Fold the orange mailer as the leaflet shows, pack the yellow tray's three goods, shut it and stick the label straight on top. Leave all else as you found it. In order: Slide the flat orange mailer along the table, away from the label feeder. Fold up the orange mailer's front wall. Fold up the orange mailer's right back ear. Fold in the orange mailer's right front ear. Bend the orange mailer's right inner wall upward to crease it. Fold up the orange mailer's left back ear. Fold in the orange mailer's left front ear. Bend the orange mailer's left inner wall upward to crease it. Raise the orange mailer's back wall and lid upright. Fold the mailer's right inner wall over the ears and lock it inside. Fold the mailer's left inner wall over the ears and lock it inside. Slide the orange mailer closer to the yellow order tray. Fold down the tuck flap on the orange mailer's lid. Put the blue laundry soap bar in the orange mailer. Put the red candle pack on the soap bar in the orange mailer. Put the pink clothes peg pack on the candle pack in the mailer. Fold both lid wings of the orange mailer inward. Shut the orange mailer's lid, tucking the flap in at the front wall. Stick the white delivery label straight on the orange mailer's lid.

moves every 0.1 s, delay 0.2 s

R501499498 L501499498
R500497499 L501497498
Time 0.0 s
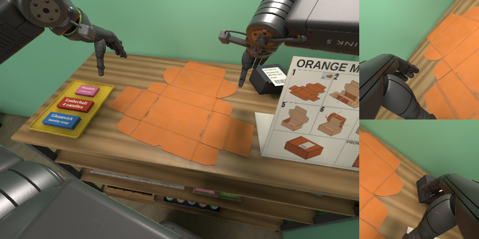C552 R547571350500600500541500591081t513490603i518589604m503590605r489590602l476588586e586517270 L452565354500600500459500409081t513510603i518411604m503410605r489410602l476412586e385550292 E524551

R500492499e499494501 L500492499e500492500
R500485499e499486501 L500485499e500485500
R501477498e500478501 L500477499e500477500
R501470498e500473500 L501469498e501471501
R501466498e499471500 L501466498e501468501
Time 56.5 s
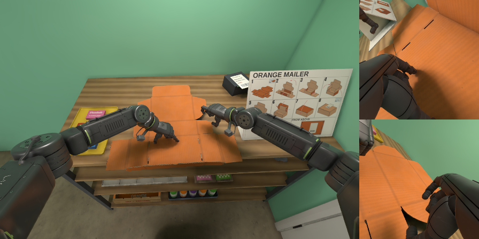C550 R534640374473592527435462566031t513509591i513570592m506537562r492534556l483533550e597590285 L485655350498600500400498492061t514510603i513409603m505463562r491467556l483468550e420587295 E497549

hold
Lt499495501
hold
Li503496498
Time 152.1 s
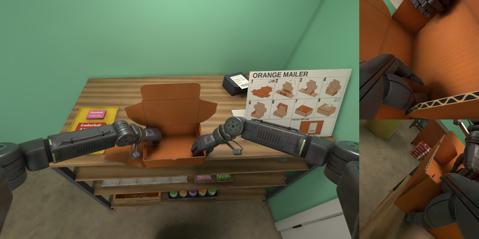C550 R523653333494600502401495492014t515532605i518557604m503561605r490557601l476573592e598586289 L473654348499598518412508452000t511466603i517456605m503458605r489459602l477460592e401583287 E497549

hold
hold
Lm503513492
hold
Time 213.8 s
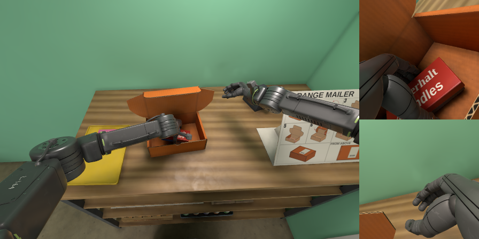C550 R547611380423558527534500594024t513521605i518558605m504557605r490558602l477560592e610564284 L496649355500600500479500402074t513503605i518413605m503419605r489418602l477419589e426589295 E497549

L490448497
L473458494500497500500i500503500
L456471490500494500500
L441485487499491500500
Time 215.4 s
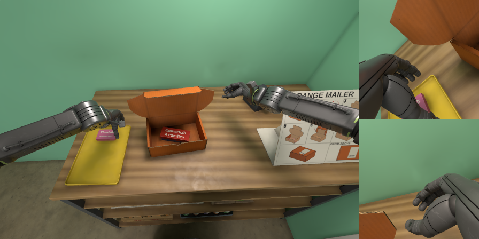C550 R547611380423558527534500594024t513521605i518558605m504557605r490558602l477560592e610564284 L435629352500600499502499400072t513503605i517419606m503419605r489418602l477418589e384572273 E497549

L459531507
L473526500
L486516498
hold
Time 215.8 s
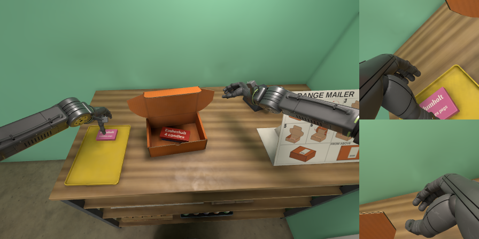C550 R547611380423558527534500594024t513521605i518558605m504557605r490558602l477560592e610564284 L419636358500600500502500400072t513503605i517419606m503419605r489418602l477418589e383574270 E497549

hold
hold
hold
hold
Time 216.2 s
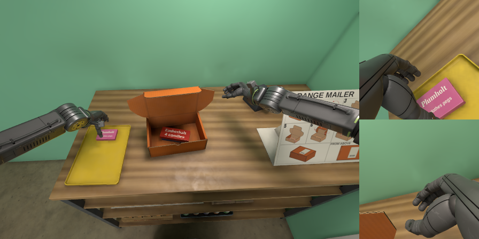C550 R547611380423558527534500594024t513521605i518558605m504557605r490558602l477560592e610564284 L417639358500600500502500400072t513503605i517419606m503419605r489418602l477418589e383574270 E497549

hold
L501499499
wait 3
L501511499
L502523500
L502530500
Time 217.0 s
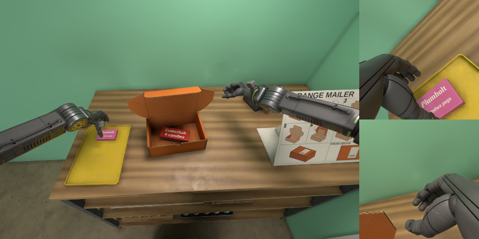C550 R547611380423558527534500594024t513521605i518558605m504557605r490558602l477560592e610564284 L418639358500600500502500400072t513503605i517419606m503419605r489418602l477418589e384574270 E497549

L502528501
L501525500
L500521499
L500515498
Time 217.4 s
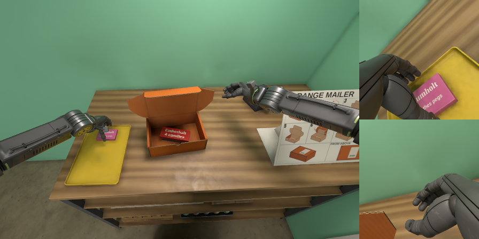C550 R547611380423558527534500594024t513521605i518558605m504557605r490558602l477560592e610564284 L418649358500600500502500400072t513503605i517419606m503419605r489418602l477418589e386579271 E497549

L500507499
hold
hold
hold
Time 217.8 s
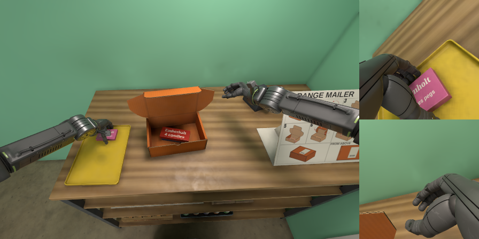C550 R547611380423558527534500594024t513521605i518558605m504557605r490558602l477560592e610564284 L418653358500600500502500400072t513503605i517419606m503419605r489418602l477418589e387581272 E497549

Lt500496500i500503500m501505500r500505500l500505502
hold
Li500503500m500505500r500505500l500505502
Lt500497500i500503500m500505500r500505500l499505501
Lt500497500m500505500r500505500l499505500
Lt500497500i500503500m500505500r500505500
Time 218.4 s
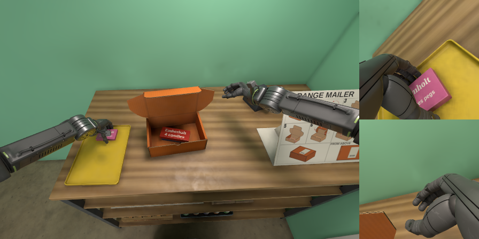C550 R547611380423558527534500594024t513521605i518558605m504557605r490558602l477560592e610564284 L418653358500600500502500400063t513499605i517422606m503424605r489423602l477425592e387581272 E497549

Lt500497500i500503500m500505500r500505500l500504500
Lt500497500m500505500r500505500l500505500
Lt500497500i500503500m500505500r500505500l500505500
Lt499502500i500503500m500500499r500505500l500504500
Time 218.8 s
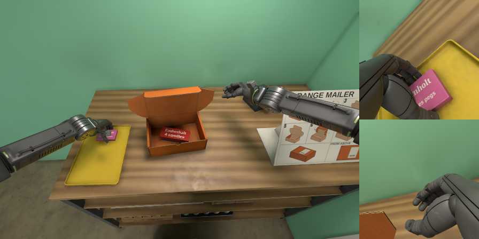C550 R547611380423558527534500594024t513521605i518558605m504557605r490558602l477560592e610564284 L418653358500600500502500400056t513496605i517426606m503430605r489430602l477431592e387581272 E497549

Li500503500m500499500r500499500l500505500
Li500503500l500505500
Lt500501499i500503499l500505500
Lt500501500i500503500l500505500
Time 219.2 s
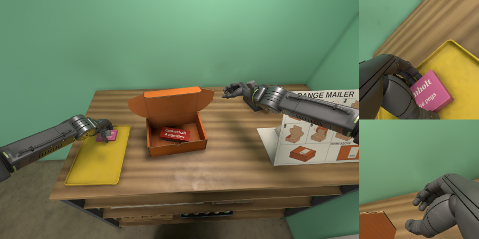C550 R547611380423558527534500594024t513521605i518558605m504557605r490558602l477560592e610564284 L418653358500600500502500400056t513498605i517429606m503430605r489432602l477437592e387581272 E497549

Li500504500l500505500
Li500505500l500505500
Li500505500l500505500
Lt500497500i500501500m500501500l500491500
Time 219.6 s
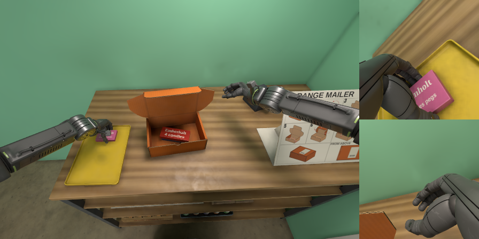C550 R547611380423558527534500594024t513521605i518558605m504557605r490558602l477560592e610564284 L418653358500600500502500400055t512499605i517433606m503430606r489430602l477443592e387581272 E497549

Lt501491500i500502499m500503499r500501500l500490500
Lt501485500i500505499m500504499r500502500
L500493499i500507499
L500481499t500486500i500511499m500505500r500502500l500501500
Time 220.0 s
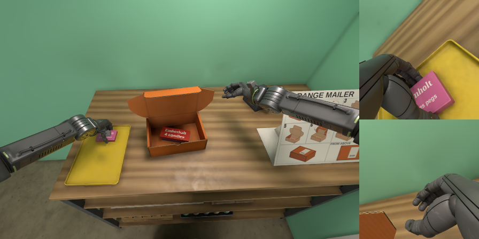C550 R547611380423558527534500594024t513521605i518558605m504557605r490558602l477560592e610564284 L418653358500600500502500400052t513497605i517433605m503432605r489431602l477437592e387581272 E497549

L505469496l500502500e492484499
L512462491500501500500r500502500
L523460483
L534461476
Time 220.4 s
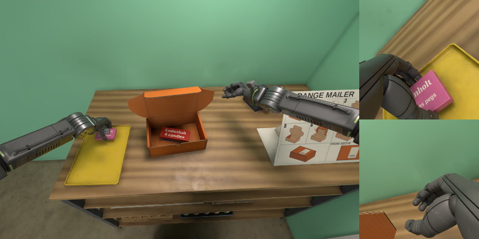C550 R547611380423558527534500594024t513521605i518558605m504557605r490558602l477560592e610564284 L419647358500600500502500400050t512496605i518434605m503433605r489432602l477437592e385577271 E497549

L543463471499501500500
L548465470
L553469474500503500500
L558476481500505500500
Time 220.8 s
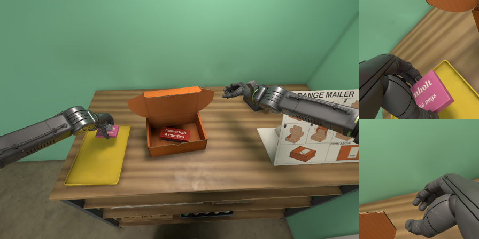C550 R547611380423558527534500594024t513521605i518558605m504557605r490558602l477560592e610564284 L429634351500600500501500400050t512497605i518434605m503433605r489433602l477438592e383574269 E497549

L563484491500507499500e522506528
L565492500499507499500
L566497507500508500500
L566501509500508500500
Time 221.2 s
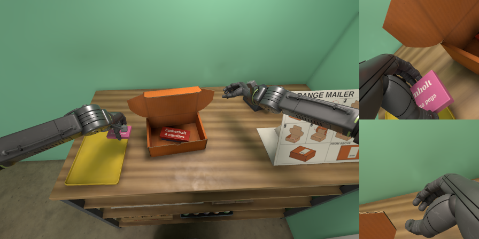C550 R547611380423558527534500594024t513521605i518558605m504557605r490558602l477560592e610564285 L448627346500600500496500400050t512497605i518434605m503433605r489433602l477438592e388575277 E497549

L567501510500509500500
L566501510500509499500e547509534
L564501511500508499500e548507531
L561503511501507499500e548505528
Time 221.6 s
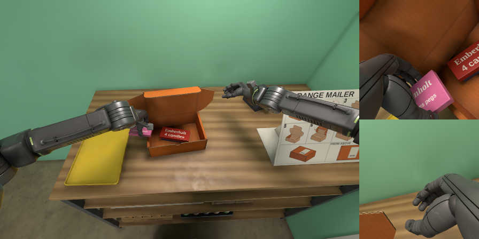C550 R547611380423558527534500594024t513521605i518558605m504557605r490558602l477560592e610564284 L469628348500600500487500401050t512497605i518434605m503433605r489433602l477438592e402580288 E497549

L556505512501505500500
L549506512
L537505511
L522504506
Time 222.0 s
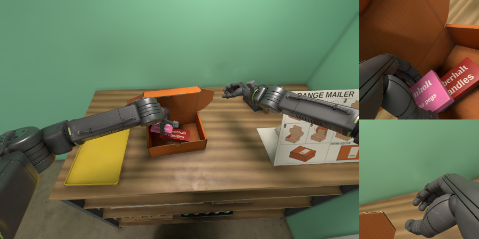C550 R547611380423558527534500594024t513521605i518558605m504557605r490558602l477560592e610564284 L489629353500600500480500402050t512497605i518434605m503433605r489433602l477438592e417581296 E497549

hold
hold
hold
hold
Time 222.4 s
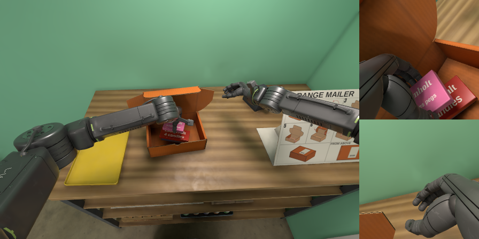C550 R547611380423558527534500594024t513521605i518558605m504557605r490558602l477560592e609564284 L496630355500600500479500402050t512497605i518434605m503434605r489433602l477438592e423582298 E497549

hold
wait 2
L498499499
hold
hold
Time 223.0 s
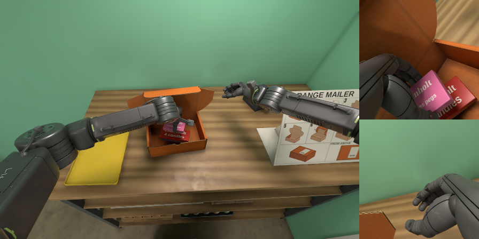C550 R547611380423558527534500594024t513521605i518558605m504557605r490558602l477560592e610564284 L496630355500600500479500402050t512497605i518434605m503433605r489433602l477438592e423582298 E497549

hold
L499513499
L499526499
L499534499
L499533499
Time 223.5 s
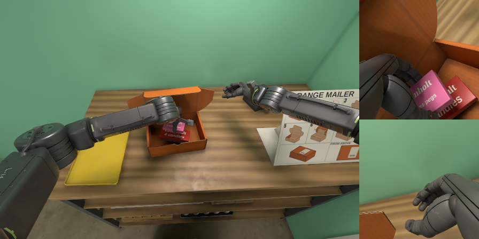C550 R547611380423558527534500594024t513521605i518558605m504557605r490558602l477560592e610564284 L496632355500600500479500402050t512497605i518434605m503433605r489433602l477438592e423584297 E497549

L498527499
L498521498
L499512498
L499506498
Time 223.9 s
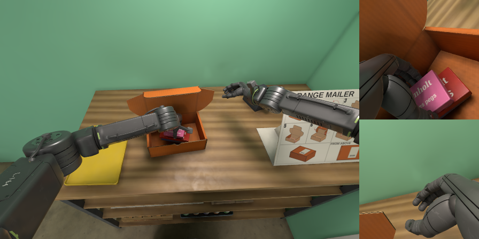C550 R547611380423558527534500594024t513521605i518558605m504557605r490558602l477560592e610564284 L496643355500600500479500402050t512497605i518434605m503434605r489433602l477438592e425588295 E497549

hold
hold
Lt501489500i499507499m500503499
Lt500496500i500502500m500501500
